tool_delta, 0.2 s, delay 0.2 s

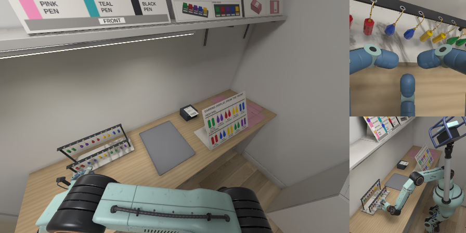R -472 667 258, -17 37 91, 99 5 16, 24, tips 0 -20 132, 17 10 133, -17 10 132. Base. Camera 739, 0 70 72, 100 0 0

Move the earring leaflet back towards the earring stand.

R507498499500500501531t500485506i519511512m480512513 B500500500
